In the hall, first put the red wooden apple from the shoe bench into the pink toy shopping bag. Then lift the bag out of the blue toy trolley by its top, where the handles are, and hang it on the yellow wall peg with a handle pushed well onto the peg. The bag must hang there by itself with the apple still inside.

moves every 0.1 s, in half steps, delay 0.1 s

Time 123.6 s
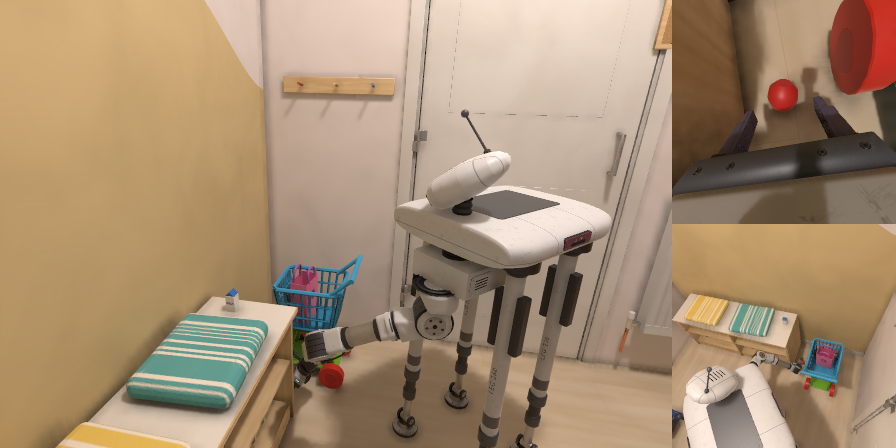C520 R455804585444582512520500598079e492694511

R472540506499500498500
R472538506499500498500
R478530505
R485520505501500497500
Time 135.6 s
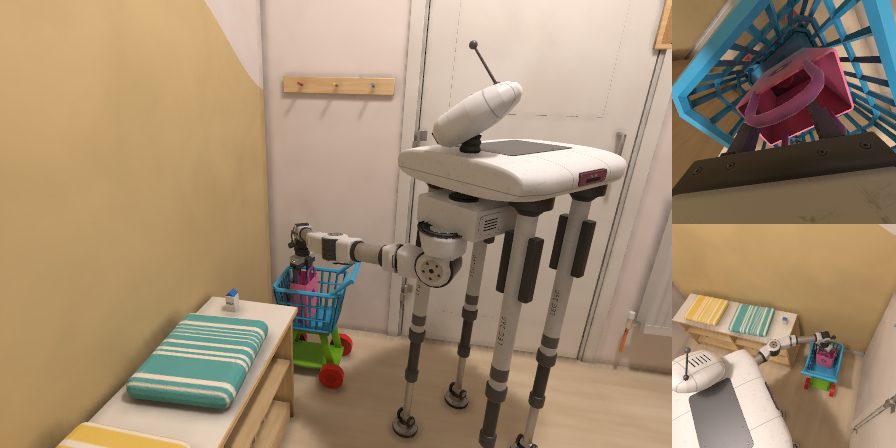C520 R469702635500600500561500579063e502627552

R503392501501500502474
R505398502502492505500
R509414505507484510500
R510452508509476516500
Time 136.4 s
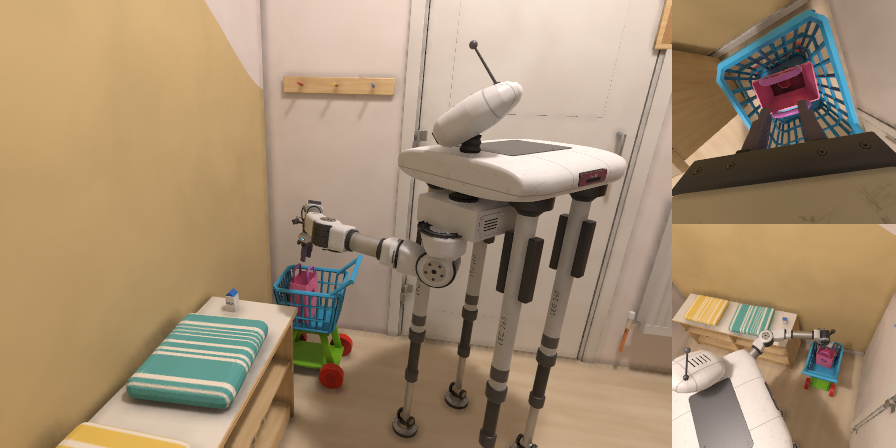C520 R472679637483598509541499591037e495611543

R515508509513468520500
R515508509513468520500
R515508509514468522500
R515508509514468522500
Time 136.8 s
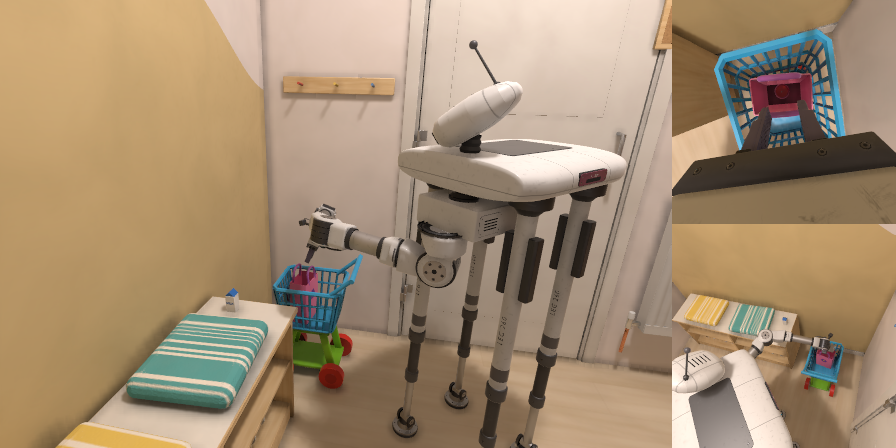C520 R476681638466593512520495598037e494609542

R514508507513468520500
R516506506513468520500
R516508506512468523500
R519508507512468523500
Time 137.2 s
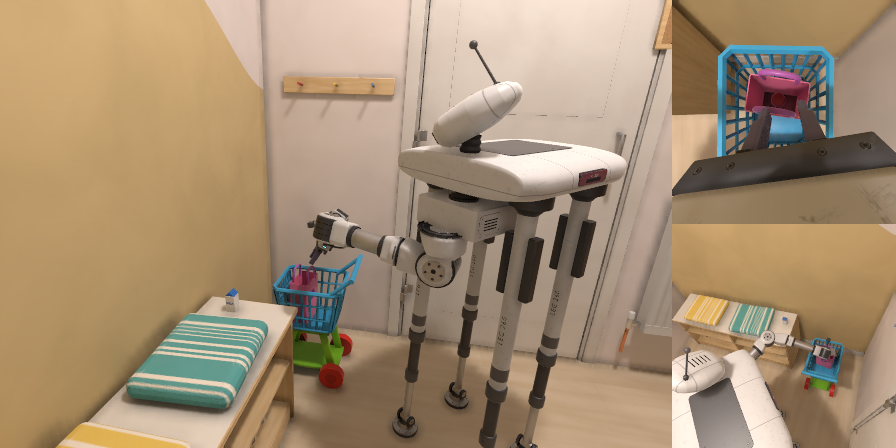C520 R479682640449586511499486599037e497608545

R516508506513468520500
R515506504513468520500
R517506503514468522500
R518506505514468522500
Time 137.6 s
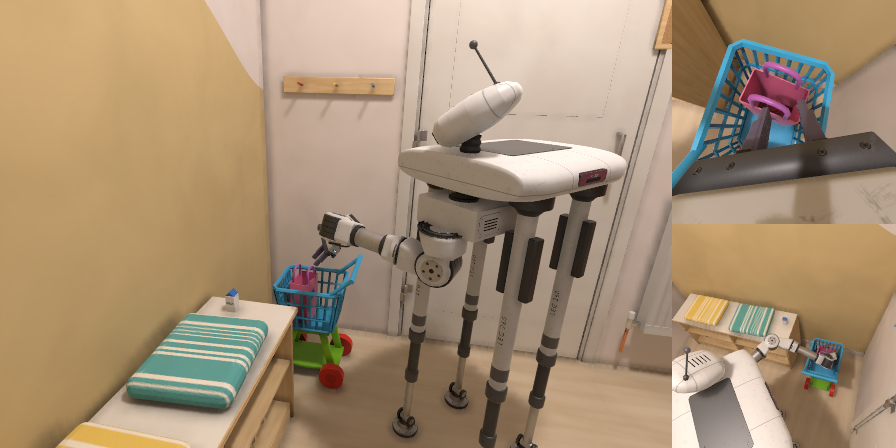C520 R482684641435576506479475595037e501610552

R517506503513468520500
R517506503511470519500
R516506502510474517500
R512504503509480516500
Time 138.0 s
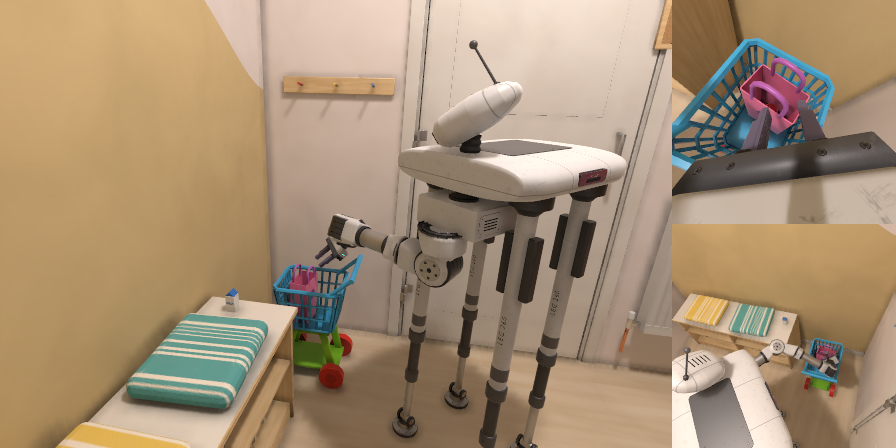C520 R485685642424565497464463586037e508614560

R507504501507486510500
R504502500502492505500
hold
hold
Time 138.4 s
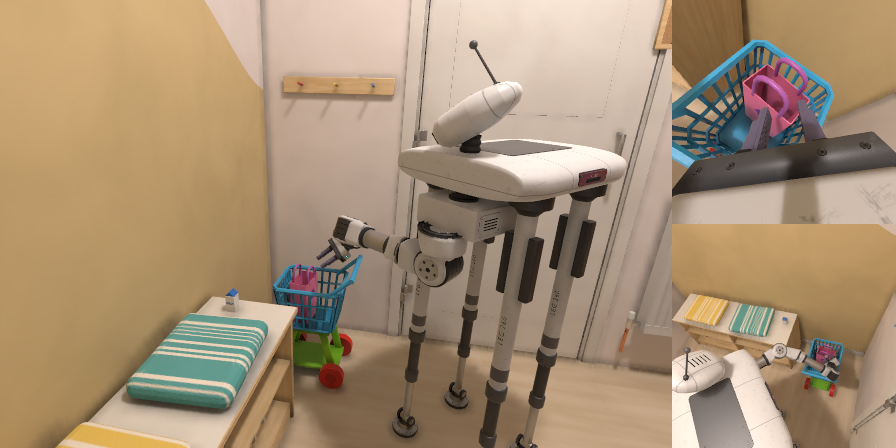C520 R487685642421561492459457581037e513617564

R500500500500500500500
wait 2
R487510499
R473520499
R461528496500502500500
R459530496
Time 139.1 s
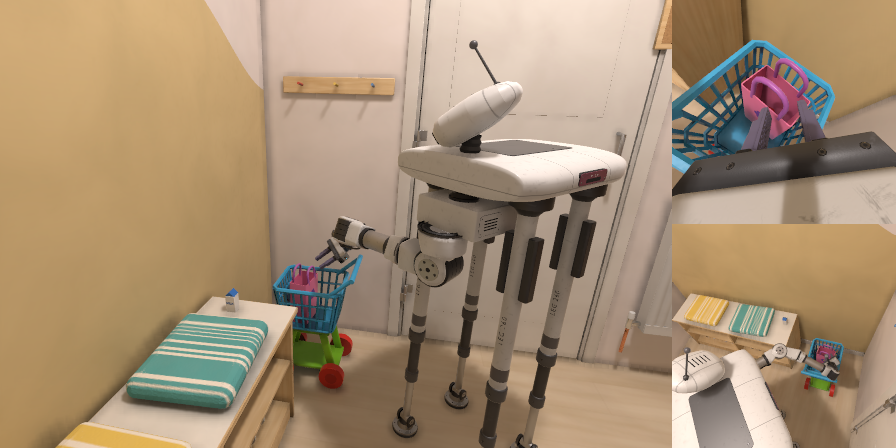C520 R484687642421560492459457581037e513618564

R465526496
R475518498501502502500
R487508499
hold
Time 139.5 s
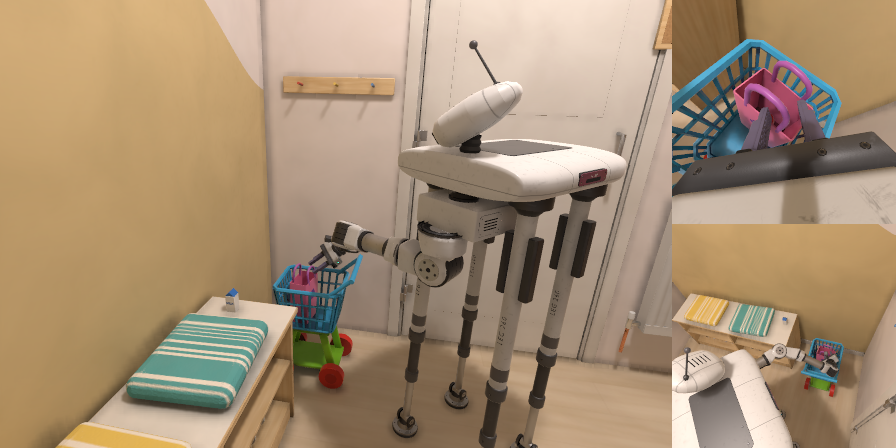C520 R477692641420560493460457581037e511621563

R500502500
R500500500500500500462
hold
hold
hold
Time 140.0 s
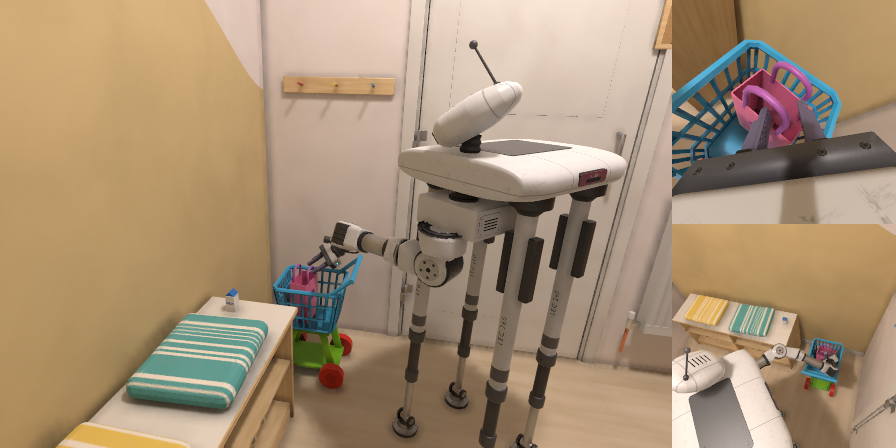C520 R477693641420560494461457581032e511621563

hold
hold
R499506498
R500504500499500498500
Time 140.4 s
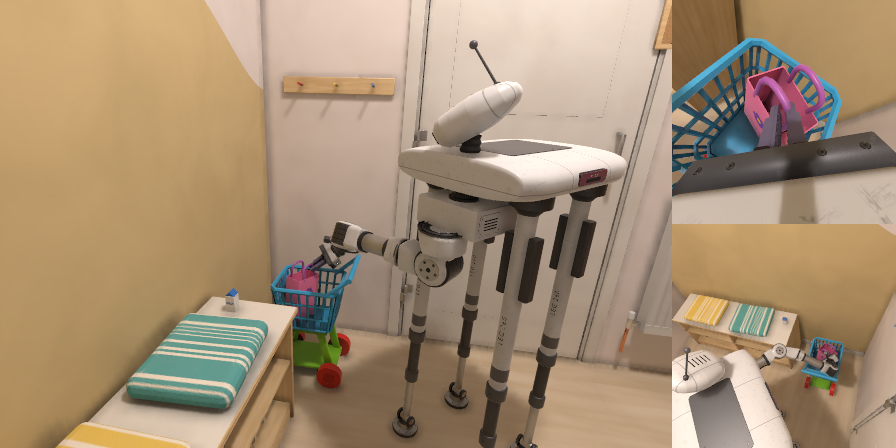C520 R477692641420560494461456581009e511621562

R500502500
hold
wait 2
R500496500e499494498
R500488500e499486498
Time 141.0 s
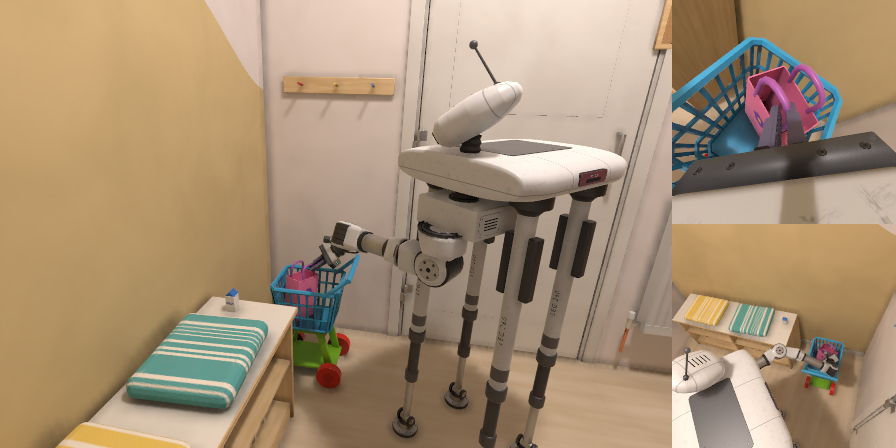C520 R477692641420560494461456581009e511621563

R500476500e500476500
R500468500e500470500
R500462500e500464500
R500456500e499460498
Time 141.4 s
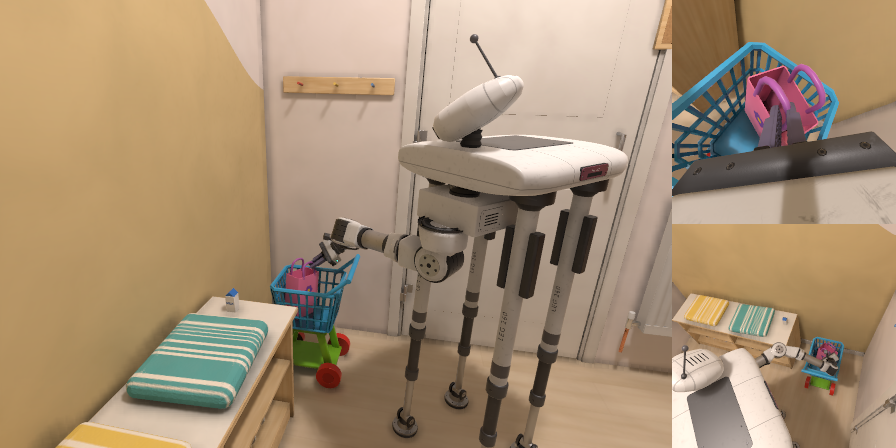C520 R477689641421561494460457581009e511617562

R500448500e500452500
R500446500e500450500
R500446500e500448500
R500450500e500452500
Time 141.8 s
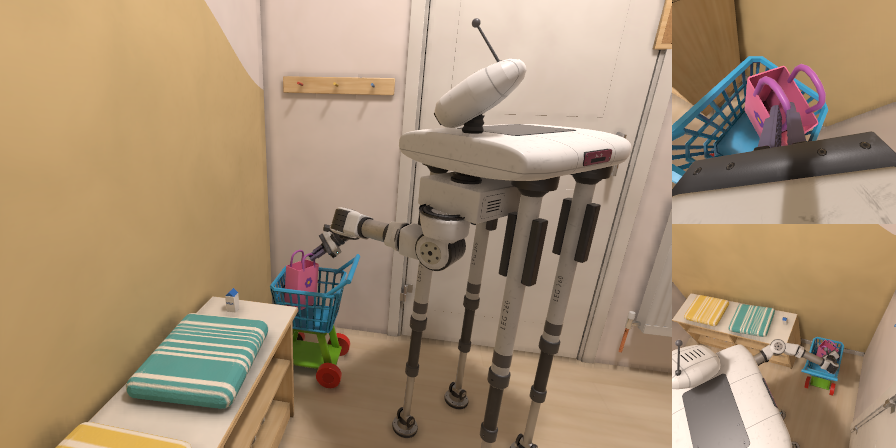C520 R477680641421561494460457581009e511608562

R500450500e500452500
R500454500e502452499
R500452500e501450502
R501458502e502458499
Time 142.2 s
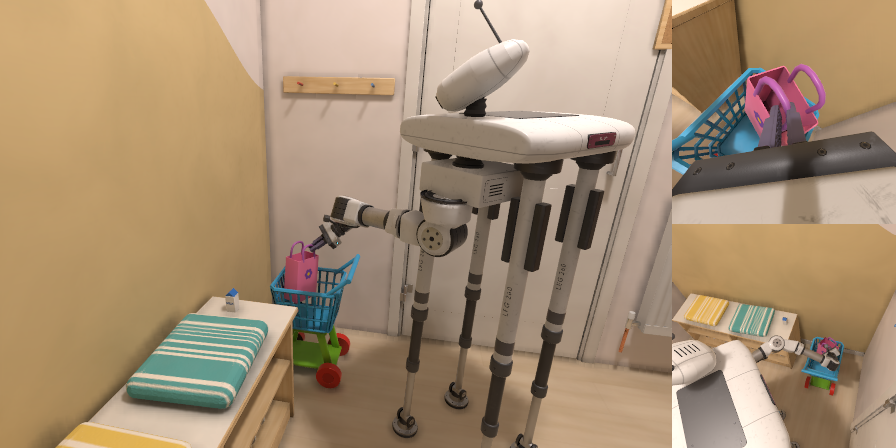C520 R477669641421561494460457581009e511598562

R500456500e500458500
R500454500e500456500
R500458500e500458500
R502466499e501466502
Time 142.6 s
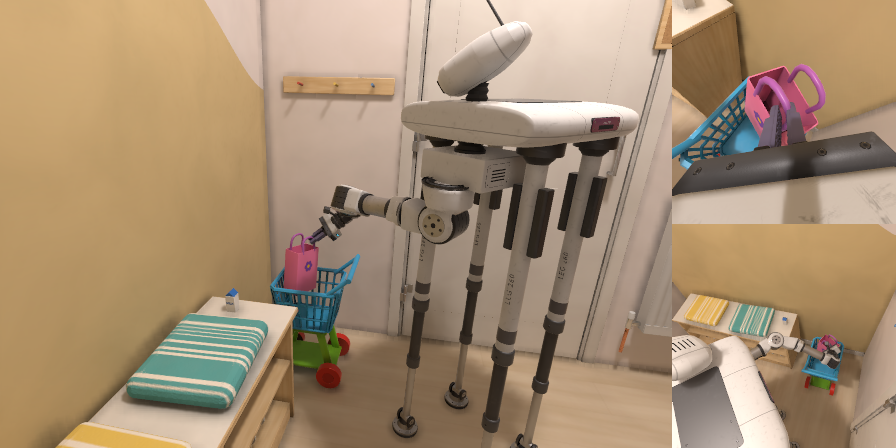C520 R476660641421561494460457581009e511588562

R500466500e502466499
R500458500e500460500
R500458500e501460502
R500462500e502460499
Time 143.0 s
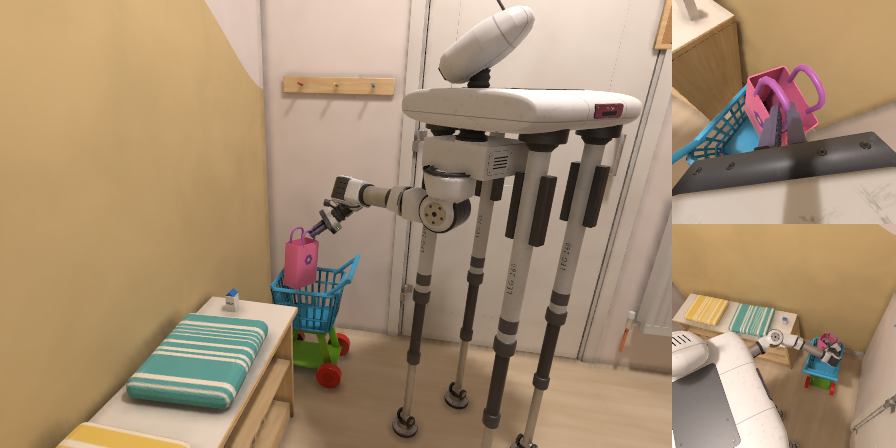C520 R477651641421560494460457581009e511581562

R500458500e502456499
R500450500e500452500
R500452500e500454500
R500458500e502456499
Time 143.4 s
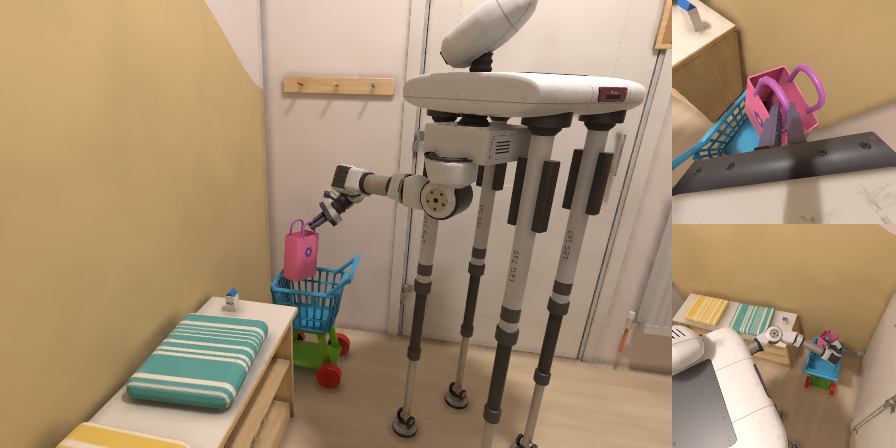C520 R477643641421561494460457581009e511572562

R500458500e502456499
R502450499e500452500
R500450500e500452500
R500452500e500454500
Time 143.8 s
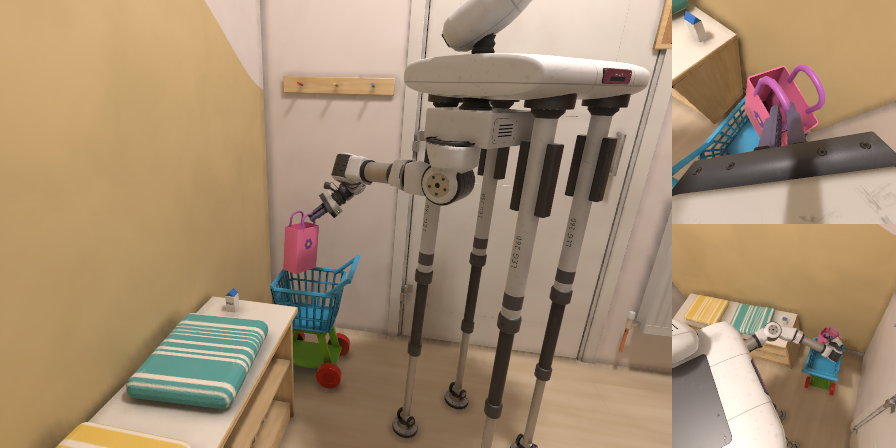C520 R477635641421561494460457581009e511562562

R500456500e501456502
R500458500e500458500
R500464500e501464502
R500466500e502466499
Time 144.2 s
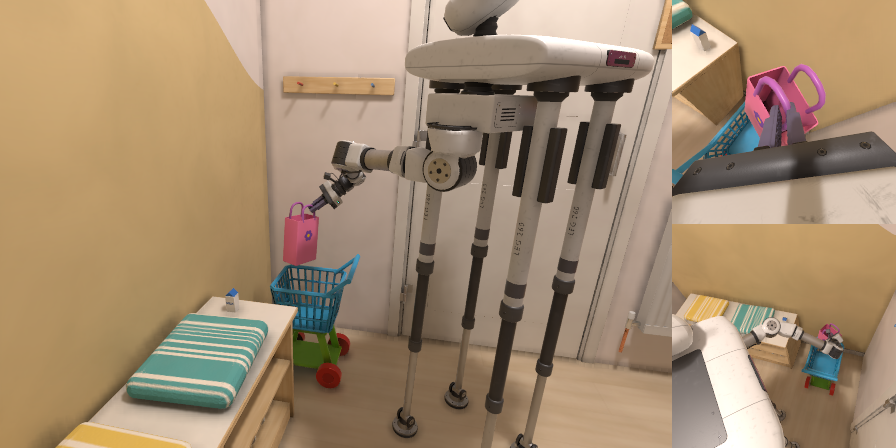C520 R477624641421561494460457581009e511553562

R500460500e502460499
R500452500e500454500
R500454500e500456500
R500458500e500458500
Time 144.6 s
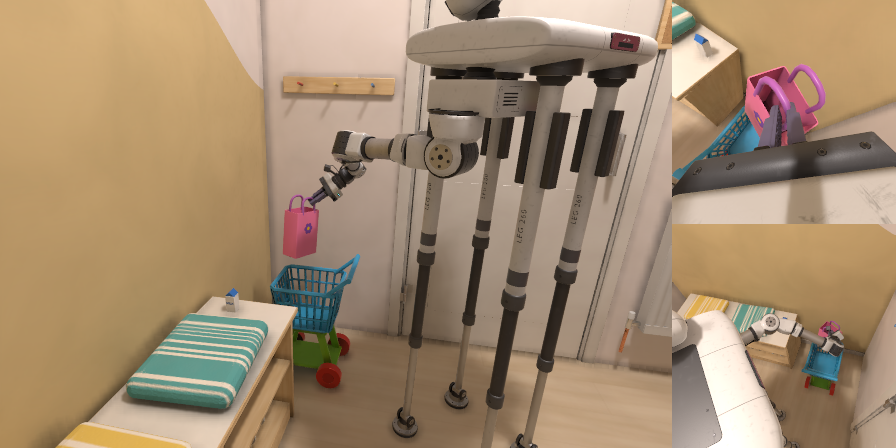C520 R477616641421561494460457581009e511545562

R500464500e502462499
R500464500e503464501
R500466500e503464503
R500474500e503470503
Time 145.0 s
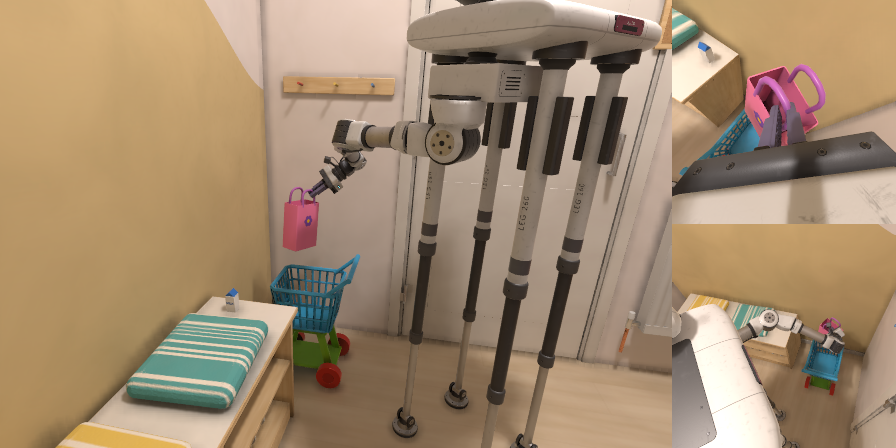C520 R477608641421561494460457581009e511537562

R502482499e502482504
R500488500e499488498
hold
hold
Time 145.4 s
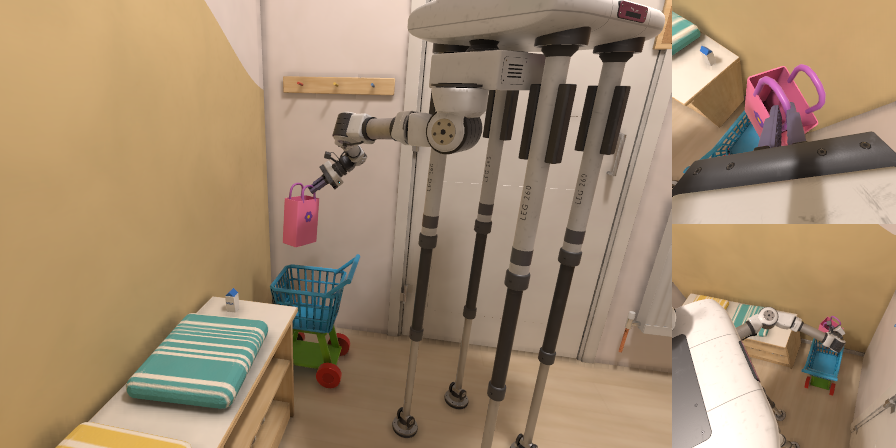C520 R477604641421561494460457581009e511533562

hold
R502478505501506502500
R508452512501514502500
R511426519502520499500
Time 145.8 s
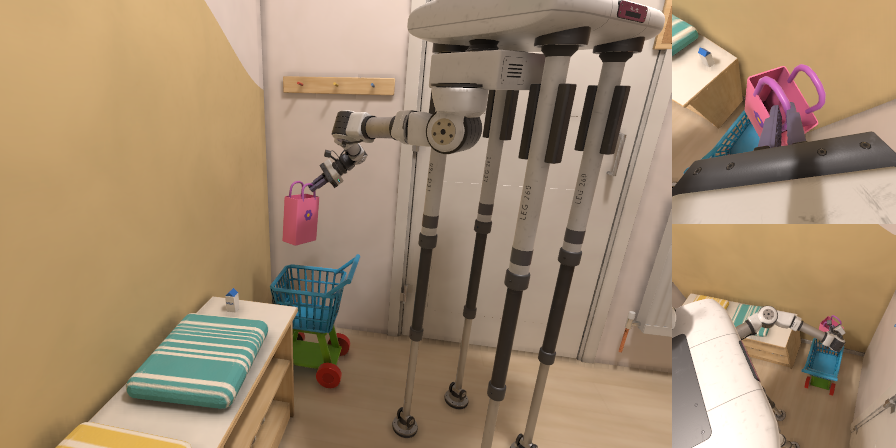C520 R477601642420560496463456582009e511532562

R512412523504524498500
R511400526504528498500
R514392527502530499500
R518388529502530499500
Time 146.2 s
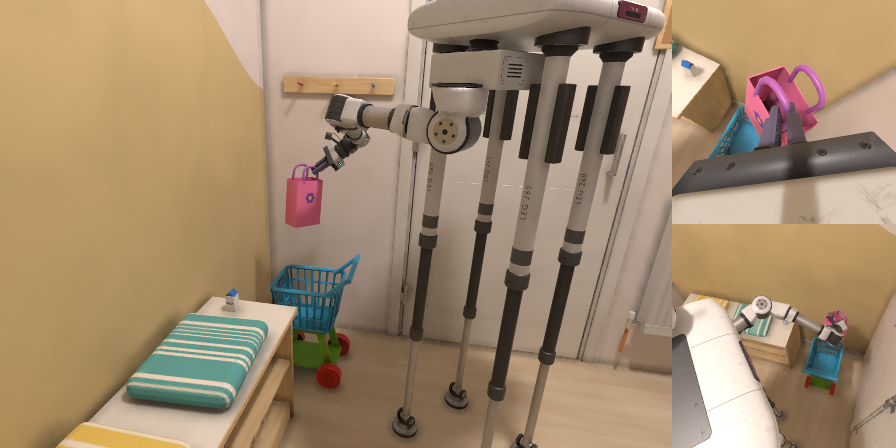C520 R480583647422561512478455587009e505520557

R518390529504530498500e488428468
R517390528504530498500
R517388528504530498500
R518388529504532498500
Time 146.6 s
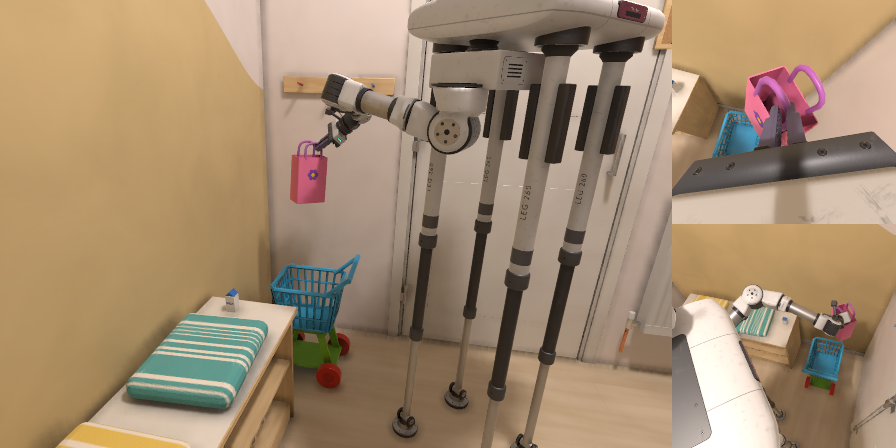C520 R483561652427562529496454589009e503506551

R517390528504532500500
R519390527504532500500e491468471
R519390527504530498500e491482475
R519390527504530498500
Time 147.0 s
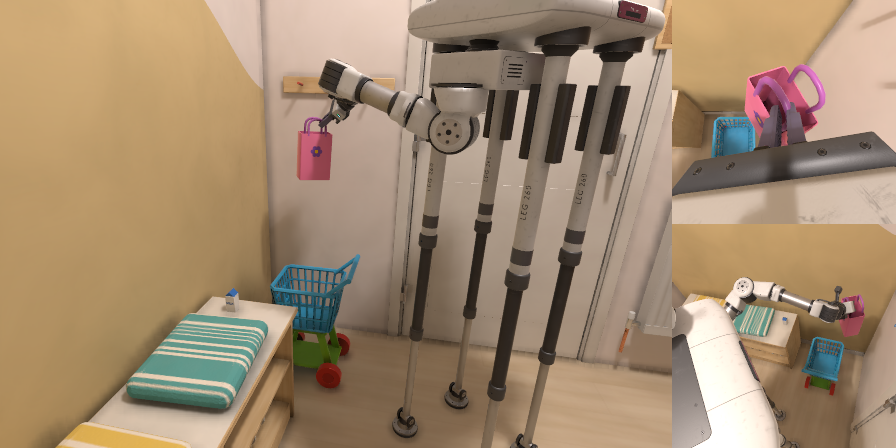C520 R487538658437562546515452586009e501497544

R519392527504530498500e496488486
R520390526504530498500e498498495
R518392525505530498500e501492497
R517400523506528499500
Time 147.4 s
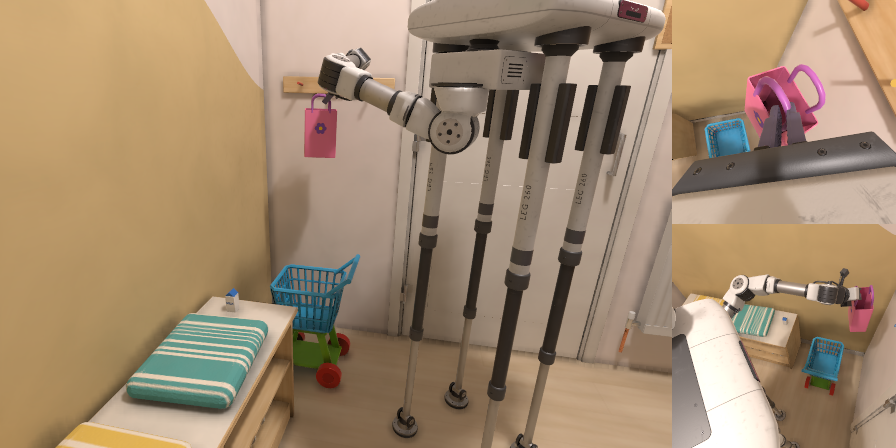C520 R491516664450563559532449580009e500494542

R516408521504526500500
R514428518502520499500
R510448513502514499500
R505472506503508501500
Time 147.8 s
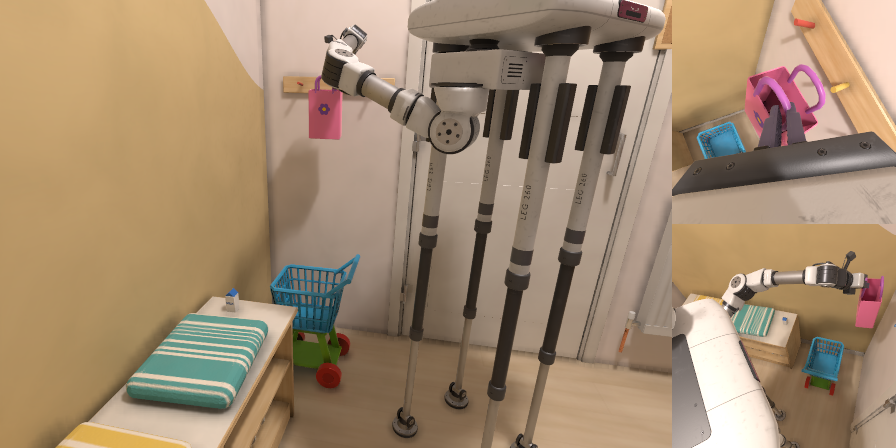C520 R494500668460562568543448573009e503491542

R501486502503504501500
hold
hold
hold
